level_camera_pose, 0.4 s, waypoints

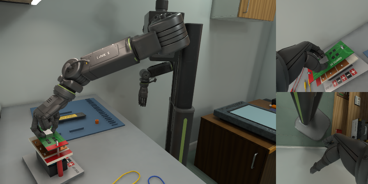R 67 482 1303, 1 80 60, -6 60 -80, 81, tips 13 -10 103, 18 89 104, 3 90 105, -11 90 102, -24 88 86. L -264 299 501, -3 100 -1, 73 3 69, 16, tips 12 -24 103, 20 -53 105, 5 -53 104, -9 -36 47, -18 -35 43. Base. Camera 1285, 1 31 95, 100 -3 0
R517620576501580560494560420081t500500500i500500500m500500500r500500500l500500500 L434575375497600499573503569016t500500500i500500500m500500500r500500500l500500500 B500500500

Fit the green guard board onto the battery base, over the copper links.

R516620575502580560493560420081 L434575376498600500573501569025t500505501i500495501m500496501r500501500l501501501
